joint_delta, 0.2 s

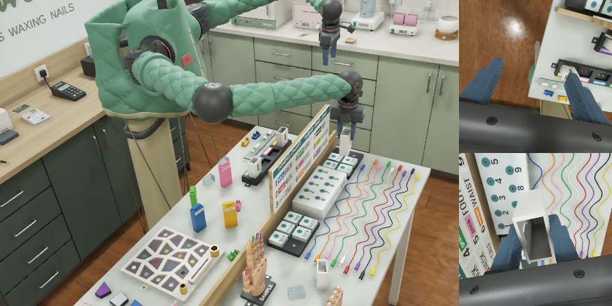R joints 101 43 -107 94 -83 79 -36, 846 -227 297, 1 0 -100, 100 -7 1, 32. L joints 101 50 -94 114 98 -91 52, 711 198 398, 0 0 -100, -21 -98 0, 75. Torso joints 828. Base. Camera 1002 -1681 1246, -32 76 -57, 94 33 -9

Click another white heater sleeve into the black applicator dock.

R522508505563511514568469 L501500500500501499500500 T499 B500500500
